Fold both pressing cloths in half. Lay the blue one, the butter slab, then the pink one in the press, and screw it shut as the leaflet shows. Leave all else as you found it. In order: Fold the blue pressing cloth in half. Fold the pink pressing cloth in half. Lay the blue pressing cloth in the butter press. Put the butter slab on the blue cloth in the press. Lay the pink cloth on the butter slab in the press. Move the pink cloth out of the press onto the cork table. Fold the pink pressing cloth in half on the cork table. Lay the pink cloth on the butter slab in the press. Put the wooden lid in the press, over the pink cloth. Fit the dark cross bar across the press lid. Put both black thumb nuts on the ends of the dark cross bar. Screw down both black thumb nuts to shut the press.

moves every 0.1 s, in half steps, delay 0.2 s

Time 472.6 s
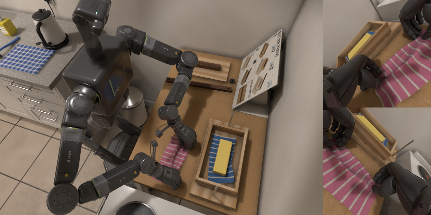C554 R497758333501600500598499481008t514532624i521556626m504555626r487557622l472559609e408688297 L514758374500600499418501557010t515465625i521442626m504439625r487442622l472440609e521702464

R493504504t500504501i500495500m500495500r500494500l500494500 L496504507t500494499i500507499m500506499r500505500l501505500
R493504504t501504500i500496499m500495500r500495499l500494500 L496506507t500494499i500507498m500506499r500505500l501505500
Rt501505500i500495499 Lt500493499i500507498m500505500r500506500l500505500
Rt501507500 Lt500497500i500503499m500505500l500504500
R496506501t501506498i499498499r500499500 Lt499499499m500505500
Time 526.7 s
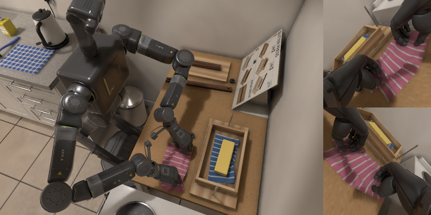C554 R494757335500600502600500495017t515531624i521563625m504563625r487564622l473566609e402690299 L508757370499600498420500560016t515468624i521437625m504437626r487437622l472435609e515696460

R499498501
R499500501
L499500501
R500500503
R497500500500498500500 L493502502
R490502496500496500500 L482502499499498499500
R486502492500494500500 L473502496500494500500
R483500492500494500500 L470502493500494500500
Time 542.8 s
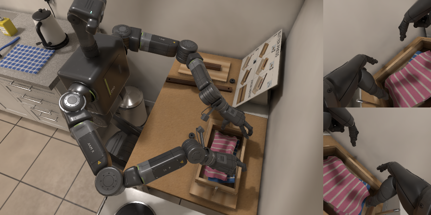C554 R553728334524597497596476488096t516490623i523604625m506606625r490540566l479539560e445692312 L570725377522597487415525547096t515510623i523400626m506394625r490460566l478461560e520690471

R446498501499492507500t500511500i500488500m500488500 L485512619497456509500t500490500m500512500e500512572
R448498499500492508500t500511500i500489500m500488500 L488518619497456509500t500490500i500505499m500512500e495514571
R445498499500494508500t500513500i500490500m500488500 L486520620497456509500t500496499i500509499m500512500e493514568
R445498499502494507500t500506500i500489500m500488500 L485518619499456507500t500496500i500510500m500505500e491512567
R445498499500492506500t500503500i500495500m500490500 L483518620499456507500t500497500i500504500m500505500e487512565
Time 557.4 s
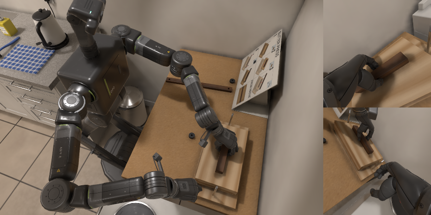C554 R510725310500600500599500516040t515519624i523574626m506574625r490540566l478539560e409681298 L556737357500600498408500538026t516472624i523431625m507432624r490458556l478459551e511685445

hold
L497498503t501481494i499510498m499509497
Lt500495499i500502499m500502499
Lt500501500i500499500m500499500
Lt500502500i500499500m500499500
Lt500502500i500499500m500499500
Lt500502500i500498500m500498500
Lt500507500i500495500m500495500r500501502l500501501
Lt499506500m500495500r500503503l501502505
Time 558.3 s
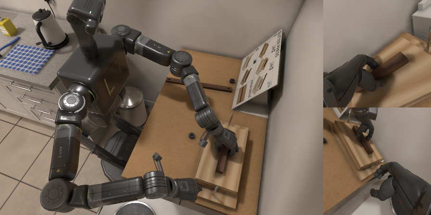C554 R510724310500600500599500516040t515519624i523574626m506574625r490540566l478539560e409681298 L556737357500600498408501538031t516475624i524429626m507429625r490458556l478459551e511685445

Lt499504500i500498500m500497500r500502506l500501504
Li500501500m500501500r500501504l500501503
L500484506r500500503l500501504
L497448514500502500500m500501500r500500502l501501504
L492420528500510500500t499504500i500496500m500496500r500500502l501500504
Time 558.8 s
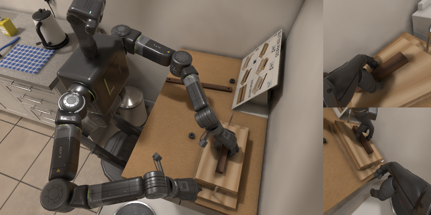C554 R510724310500600500599500516040t515519624i523574626m506574625r490540566l478539560e409681298 L556737357500600498408500538041t516481624i524425626m507425625r490460562l478460555e511685445

L481430563500524500500t499505500i500495500m500495500r500500502
L473460594500536500500r500500502e547488621
L471484611500542500500t500502500r500500502
L468494611501544501500
L466498609501544501500
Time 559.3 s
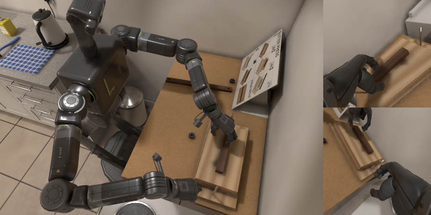C554 R510724310500600500599500516040t515519624i523574626m506574625r490540566l478539560e409681298 L552724370500600498416501554049t515485624i524421626m507421625r490460565l479461560e519680461

L465500608501544501500
L468500608500544500500e493502622
L468500608500544500500
L469500612501544501500
L471506611501542501500
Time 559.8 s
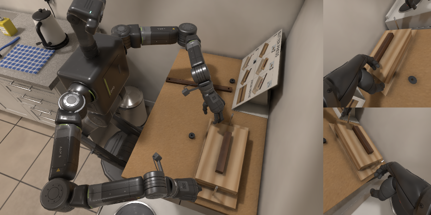C554 R510724310500600500599500516040t515519624i523574626m506574625r490540566l478539560e409681298 L544724397501600499442501582050t515485624i524421626m507421625r490460566l479461560e522682494

L478510612501542501500
L483518609499540501500
L490526610499536501500
L495534609501534501500
L500538606501532501500
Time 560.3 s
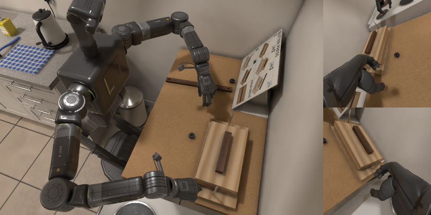C554 R510724311500600500599500516040t515519624i523574626m506574625r490540566l478539560e409681298 L538727425500600499475501597050t515485624i524421626m507421625r490460566l479461560e513683521

L503540603500530500500e453498563
L504542605500530500500
L504540605501530499500
L506540603501530499500
L506540603501530499500
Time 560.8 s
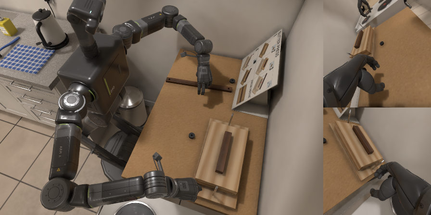C554 R510724311500600500599500516040t515519624i523574626m506574625r490540566l478539560e409681298 L538737452500600499502501600050t515485624i524421626m507421625r490460566l479461560e501684539

L504542602500530500500
L504536590500526500500
L502520555501516499500
L500506520
hold
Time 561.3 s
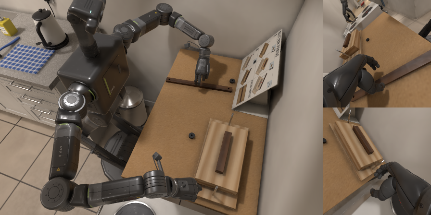C554 R510724311500600500599500516040t515519624i523574626m506574625r490540566l478539560e409681298 L540747476500600499525501597050t515485624i524421626m507421625r490460566l479461560e492685547

L499498499501500501500
hold
hold
hold
hold
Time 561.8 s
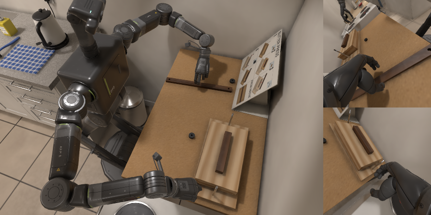C554 R510724311500600500599500516040t515519624i523574626m506574625r490540566l478539560e409681298 L540747477500600500526500596050t515485624i524421626m507421625r490460566l479461560e492685548

hold
L500500497
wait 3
L499516501
L501532501
L500540500
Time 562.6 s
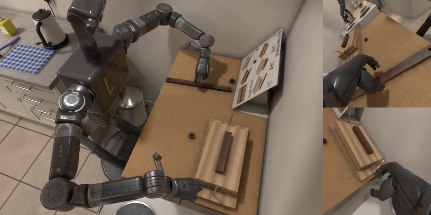C554 R510724311500600500599500516040t515519624i523574626m506574625r490540566l478539560e409681298 L540747476500600500526500596050t515485624i524421626m507421625r490460566l479461560e492685547

L500534500t500497500i500503500m500502500
L499530501t500494500i500505500m500505500
L500526500i500505500
L500516500t500496500i500505500m500504500
Li500502500m500501500
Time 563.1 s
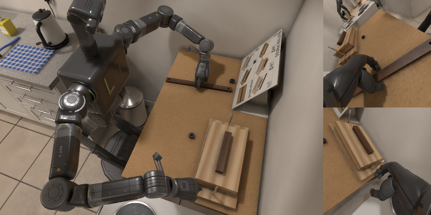C554 R510724311500600500599500516040t515519624i523574626m506574625r490540566l478539560e409681298 L540756477500600500526500596045t515483624i524423626m507423625r490460566l479461560e493688546

Lt500492499i500504499m500503499r500499499l500500498
Lt500497500i500504500m500504500r500500501l500501500
Lt500497500i500505500r500500501l500501500
Lt500498501m500503501r500500501l500500501
Li500505500m500504501
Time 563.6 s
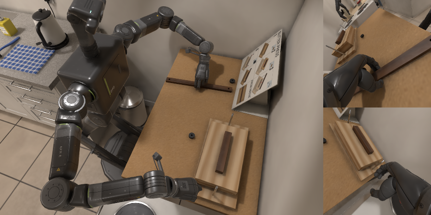C554 R510724311500600500599500516040t515519624i523574626m506574625r490540566l478539560e409681298 L540758477500600500526500596031t515475624i524430625m506428624r490460565l479461559e493689546

Lt500496500i500499500m500504500
Lt500501500i500499500m500505500
Lt500492498i500504499m500503499r500500499l501500499
Lt501484496i499509498m499506497r500500497l501500497
Lt502477493i499511497m499508496
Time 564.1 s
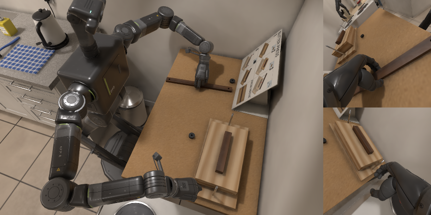C554 R510724311500600500599500516040t515519624i523574626m506574625r490540566l478539560e409681298 L540758477500600500526500596028t515475625i524431626m507433626r490460566l478461560e493689546

Lr500500497l501500497
Li499510497m500509497r500500497l501500497
Lt502480494r500500497
Lr500500497l500500498
Lr500500497l500500498
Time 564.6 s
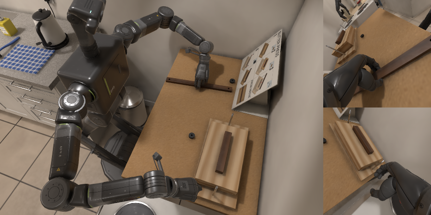C554 R510724311500600500599500516040t515519624i523574626m506574625r490540566l478539560e409681298 L540758477500600500526500596025t515473624i524433625m506433625r490460562l480461555e493689546

L497476500
L497434500e496472510
L500396500r500499498l500499499
L500384500
L497384497
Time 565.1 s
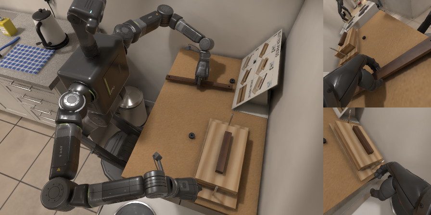C554 R510724311500600500599500516040t515519624i523574626m506574625r490540566l478539560e409681298 L540750477500600500526500596025t515473624i524433625m506433625r490460559l479461553e492686547

L498388493500498500500r499499499l500499499
L502396475500492500500
L506410448500482500500
L509438422500472500500r500499499l500499499
L511466402500464500500e538490467
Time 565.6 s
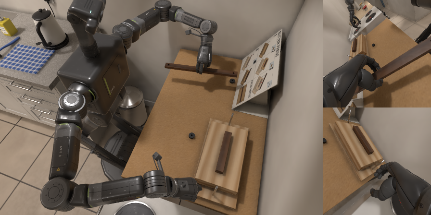C554 R510724311500600500599500516040t515519624i523574626m506574625r490540566l478539560e409681298 L540723473500600500523500597025t515473624i524433625m506433625r490459557l478459552e492680548

L513486392499462501500
L513494389499460501500
L513498389499460499500
L513498389499460499500
L513498389499460499500
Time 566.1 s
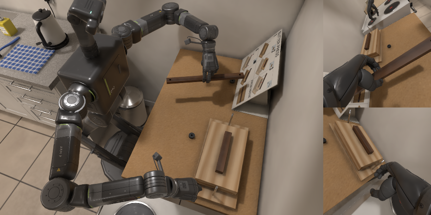C554 R510724311500600500599500516040t515519624i523574626m506574625r490540566l478539560e409682298 L544717448499600500491500600025t515473624i524433625m506433625r490458556l478458551e502678538

L513498389499460499500
L513498389499460499500
L513498389499460499500
L514498391499460499500e538490395
L514498391499460499500e532486389
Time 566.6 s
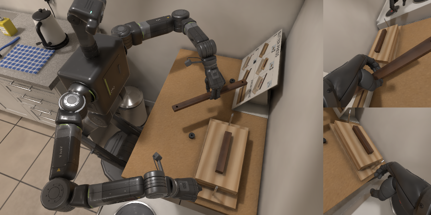C554 R510724311500600500599500516040t515519624i523574626m506574625r490540566l478539560e409682298 L547717420500600500458500591025t515473624i524433625m506433625r490458556l478458551e515678519

L513498392500460500500
L513500392500460500500
L514498391500458497500
L514498394500460497500
L513498392499460499500
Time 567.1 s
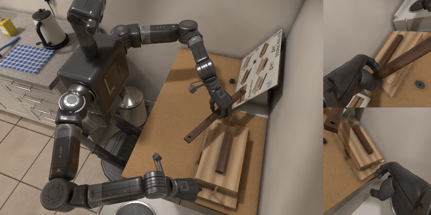C554 R510724310500600500599500516040t515519624i523574626m506574625r490540566l478539560e409681298 L551716392500600500430500571025t515473624i524433625m506433625r490458556l478458551e522675491

L513498392499460499500e472486362
L513504395500460500500e458488359
L513512401501462499500e443494358
L510518429501472499500
L505508466500486497500
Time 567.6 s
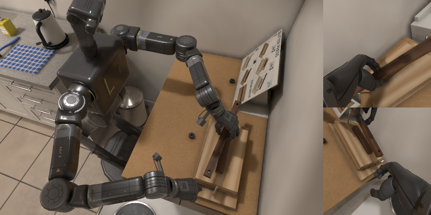C554 R510724310500600500599500516040t515519624i523574626m506574625r490540566l478539560e409681298 L555717364500600499410500543025t515473624i524433625m506433625r490458556l478458551e518673457

L503502497
hold
hold
hold
hold
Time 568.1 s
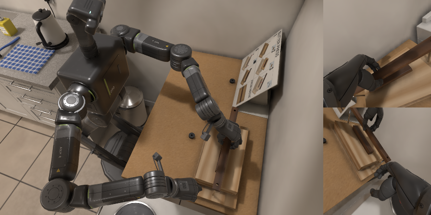C554 R510724311500600500599500516040t515519624i523574626m506574625r490540566l478539560e409681298 L556719357501600500406501534025t515473624i524433625m506433625r490458556l478458551e511673443

Lt503480494i498511497r500499500
hold
L497496506
hold
hold
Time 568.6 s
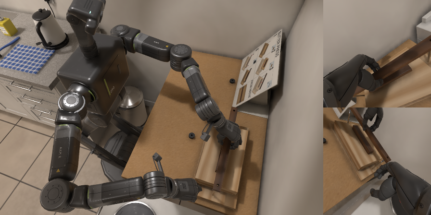C554 R510724310500600500599500516040t515519624i523574626m506574625r490540566l478539560e409681298 L556719356501600500406501534025t515473624i524433625m506433625r490457556l478458551e511673443

hold
L499500501499500501500
L497504503
L499508504
L499508504499500501500
L499508504
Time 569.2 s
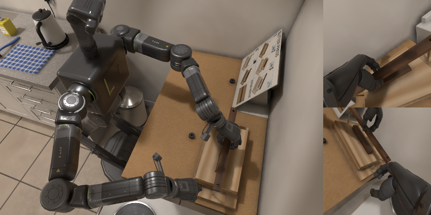C554 R510724310500600500599500516040t515519624i523574626m506574625r490540566l478539560e409681298 L556720356500600499406501535025t515473624i523433625m506433625r490457556l478458551e511674443

L499508504
L499508504
L499508501
L499508501
L497508503
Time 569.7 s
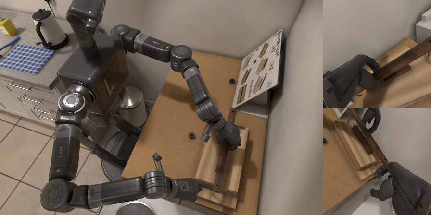C554 R510724310500600500599500516040t515519624i523574626m506574625r490540566l478539560e409681298 L556723357500600499406500534025t516473624i523433625m506433625r490457556l478458551e512675443

L499508504
L499508504
L499508504
L499510504
L499510504
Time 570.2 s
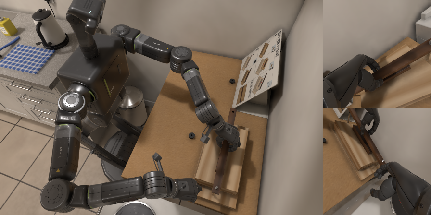C554 R510724310500600500599500516040t515519624i523574626m506574625r490540566l478539560e409681298 L556726356500600499406500535025t516473624i524433625m506433625r490457556l478458551e511677443

L499512504
L499494504
hold
hold
Lt500480494
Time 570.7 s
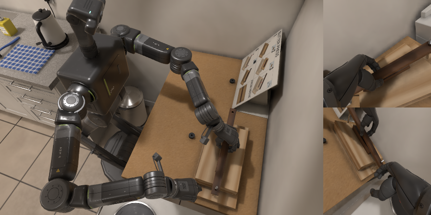C554 R510724310500600500599500516040t515519624i523574626m506574625r490540566l478539560e409681298 L555727356500600499406500535025t516473624i524433625m506433625r490457556l478458551e511678443

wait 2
L503494506
L504496507500502500500
L504498507
L504500507
L506500506
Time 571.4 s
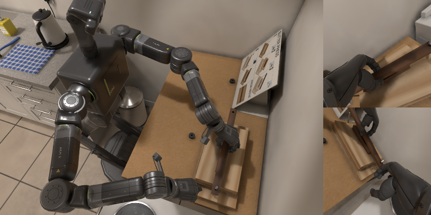C554 R510724310500600500599500516040t515519624i523574626m506574625r490540566l478539560e409681298 L556727356500600499406500535025t516473624i524433625m506433625r490457556l478458551e511678443

L503500506
L499502504
L497500506
L496500507
L496500510
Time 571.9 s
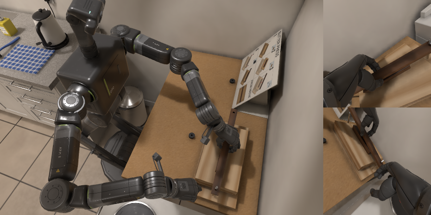C554 R510724310500600500599500516040t515519624i523574626m506574625r490540566l478539560e409681298 L556727356500600499407500536025t516473624i524433625m506433625r490457556l478458551e511678443

L497500511
L500500511
L503500511
L506500511
L506500508
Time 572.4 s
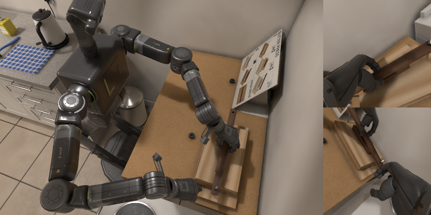C554 R510724310500600500599500516040t515519624i523574626m506574625r490540566l478539560e409681298 L556727356500600499407500536025t516473624i524433625m507433625r490457556l478458551e512678444

L506500506t498480494
hold
L502502507
hold
hold
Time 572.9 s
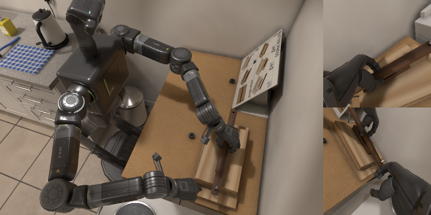C554 R510724310500600500599500516040t515519624i523574626m506574625r490540566l478539560e409681298 L556727356500600499407500536025t516473624i524433625m507433625r490457556l478458551e511678443

hold
L500502508
L500506508
L500510508
L500514508
L499496504500500500500
L500496506
hold
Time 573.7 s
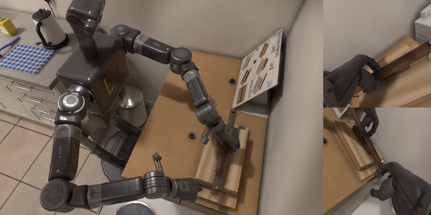C554 R510724310500600500599500516040t515519624i523574626m506574625r490540566l478539560e409681298 L556728356500600499407501536025t516473624i524433625m507433625r490457556l478458551e511679443

hold
hold
hold
L502498507
L502498510
